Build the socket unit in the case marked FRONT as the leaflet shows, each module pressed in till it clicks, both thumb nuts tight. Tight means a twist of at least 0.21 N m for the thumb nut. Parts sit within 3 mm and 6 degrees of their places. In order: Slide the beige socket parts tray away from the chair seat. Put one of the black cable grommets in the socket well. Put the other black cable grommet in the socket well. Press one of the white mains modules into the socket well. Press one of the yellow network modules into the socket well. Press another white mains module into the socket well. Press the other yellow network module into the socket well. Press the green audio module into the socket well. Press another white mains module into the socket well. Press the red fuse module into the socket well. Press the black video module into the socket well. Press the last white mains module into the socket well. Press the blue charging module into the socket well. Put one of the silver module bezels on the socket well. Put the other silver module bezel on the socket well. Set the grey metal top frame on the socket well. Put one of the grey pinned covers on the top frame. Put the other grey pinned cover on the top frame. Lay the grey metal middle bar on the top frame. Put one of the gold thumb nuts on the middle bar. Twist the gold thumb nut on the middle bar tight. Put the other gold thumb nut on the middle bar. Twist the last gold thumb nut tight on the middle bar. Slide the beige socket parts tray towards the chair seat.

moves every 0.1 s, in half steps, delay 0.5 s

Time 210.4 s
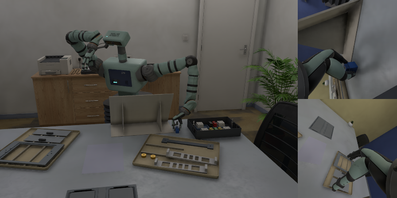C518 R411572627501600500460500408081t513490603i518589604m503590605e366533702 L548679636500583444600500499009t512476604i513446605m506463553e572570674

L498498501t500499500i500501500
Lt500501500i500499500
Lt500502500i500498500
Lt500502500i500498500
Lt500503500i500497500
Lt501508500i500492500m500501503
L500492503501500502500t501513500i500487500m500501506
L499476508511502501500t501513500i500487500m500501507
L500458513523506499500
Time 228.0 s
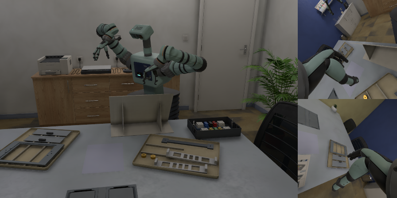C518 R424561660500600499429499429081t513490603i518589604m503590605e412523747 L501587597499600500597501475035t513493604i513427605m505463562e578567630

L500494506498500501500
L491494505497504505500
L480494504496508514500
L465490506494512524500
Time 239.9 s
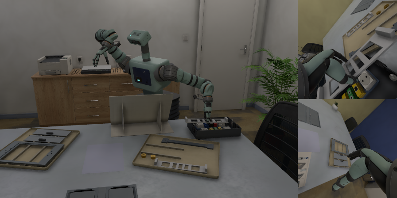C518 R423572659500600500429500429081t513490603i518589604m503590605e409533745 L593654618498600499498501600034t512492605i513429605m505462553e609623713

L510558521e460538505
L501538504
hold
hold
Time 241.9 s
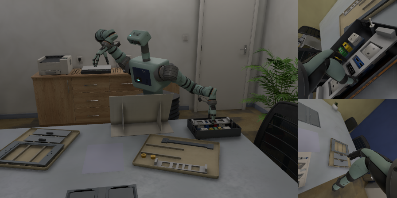C518 R423572659500600500429500429081t513490603i518589604m503590605e409533745 L608670647496599513486487598034t512492605i513429605m505462553e591634735

L501504502
hold
hold
hold
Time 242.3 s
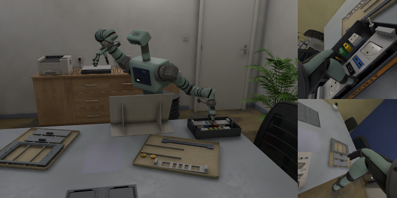C518 R423572659500600500429500429081t513490603i518589604m503590605e409533745 L608672647497600502486497599034t512492605i513429605m505462553e584639738

L501500502498500501500t501490499i501510499
Lt500499500i500500501
Lt500501500i500499500
Lt500501500i500498500
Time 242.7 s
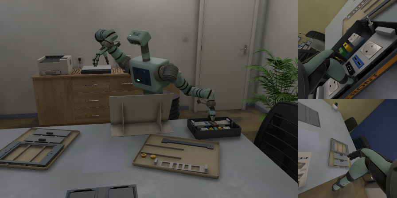C518 R423572659500600500429500429081t513490603i518589604m503590605e409533745 L608673648498600501486499599034t512492605i513429605m505462553e583640738

Lt500502500i500498500
Lt500503500i500498500
L500496503t500506500i500496500m500501504
L500492503t500504500m500500505
L500472503m500500505e510490499
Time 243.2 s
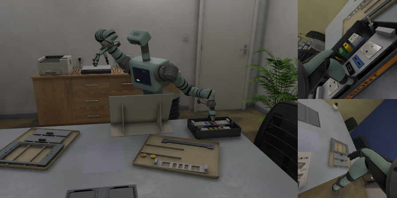C518 R423572659500600500429500429081t513490603i518589604m503590605e409533745 L608673648497600500486499599036t513493604i513427606m505462553e583640738

L500448503m500500505e521476503
L500426503500500500500m500500504e535456507
L500412503m500501504e543440508
L500408503e542438503
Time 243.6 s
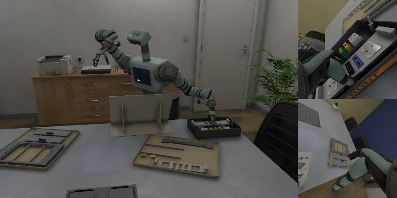C518 R423572659500600500429500429081t513490603i518589604m503590605e409533745 L608673647497600500486499599041t512497605i513424606m505463554e583640738

L498408501e535456494
L498422501e525474489
L501440502e518486487
L501464502e511494491
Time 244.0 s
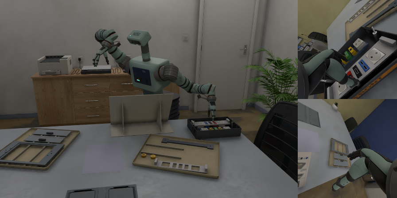C518 R423572659500600500429500429081t513490603i518589604m503590605e409533745 L608661647498600501486499599044t512499604i513423606m505463560e587635739

hold
hold
hold
hold
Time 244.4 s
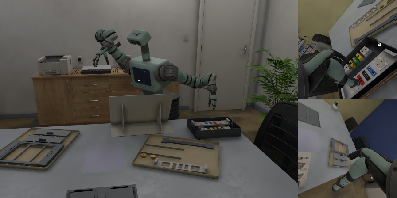C518 R423572659500600500429500429081t513490603i518589604m503590605e409533745 L607643647498600501486499599044t512499604i513423606m505464562e595624738

hold
L501498504
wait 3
B496503505
B487511518
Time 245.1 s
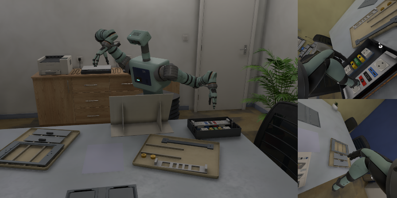C518 R423572659500600500429500429081t513490603i518589604m503590605e409533745 L607641647497600501486499599044t512499604i513423606m505464562e596624737

B477519532
B472523539
B475521535
B486512520
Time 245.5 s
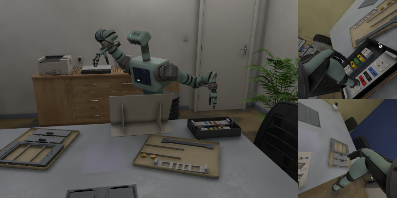C518 R423572659500600500429500429081t513490603i518589604m503590605e409533745 L608641648497600501486499599044t512499604i513423606m505464562e596624737

hold
hold
hold
hold
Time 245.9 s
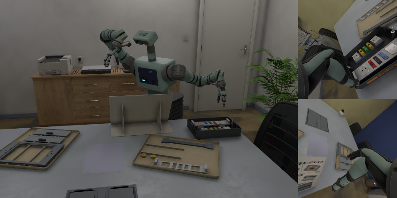C518 R446571653500600500437500423081t513490603i518589604m503590605e421532738 L630641660497600500477499597044t512499604i513423606m505464562e607624746

hold
hold
hold
hold
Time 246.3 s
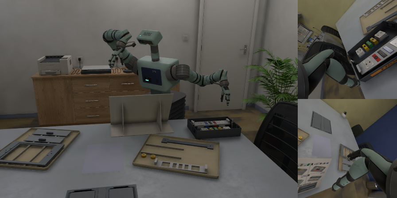C518 R448572652501600500438500422081t513490603i518589604m503590605e425533736 L633640662498600500475499597044t512499604i513423606m505464562e612624750

hold
hold
R501504502 L501504502e502480509
R501518502500500500500e495522494 L501516502e503452521
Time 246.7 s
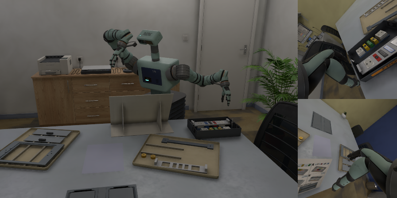C518 R451571652500600500438500421081t513490603i518589604m503590605e426532735 L635641662497600500475499597044t512499604i513423606m505464562e612624750

R497536500502500499500e489540491 L498532501500500500500e497448521
R493550498e485550486 L497542500502500499500e488476510
R496556498e484552487 L497548500e483514501
R498546501e485548489 L498544501e479530497
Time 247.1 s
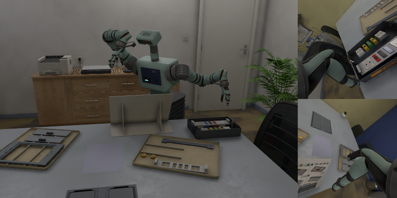C518 R449572652500600500438500421081t513490603i518589604m503590605e426533735 L634641662497600500475499597044t512499604i513423606m505464562e612624750

R501534504e488544492 L501536504e479530497
R502532506e491542492 L502534506e480530496
R501534504e489544491 L501536504e481530493
R501534504e489544491 L500538503e481530493
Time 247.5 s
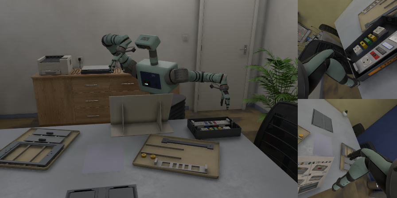C518 R449582651501600501438501421081t513490603i518589604m503590605e423540733 L634650662498600502475498597044t512499604i513423606m505464562e611616753

R502530506e491542492 L498534501e479530494
R504516507e496538495 L501524502498500501500e481524493
R505500509498500501500e500524500 L504510505e486514496
Le494504500
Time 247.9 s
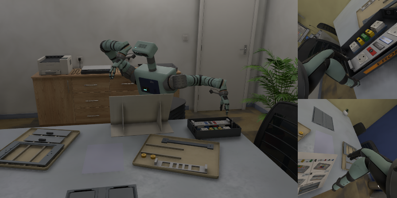C518 R449591651501600500438501421081t513490603i518589604m503590605e420551731 L634659662498600501475498597044t512499604i513423606m505464562e607622753

hold
R501498504
hold
L498494501
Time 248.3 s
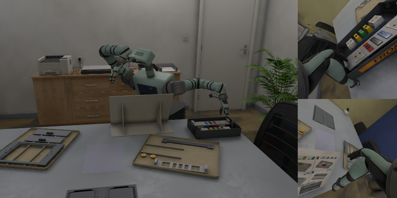C518 R449597651501600500438501421081t513490603i518589604m503590605e418560730 L634666662497600501475498597044t512499604i513423606m505464562e603629751

L498466501t500499500e503496500
L498436501e507494496
L500422503e512490492
L500422503e513488491
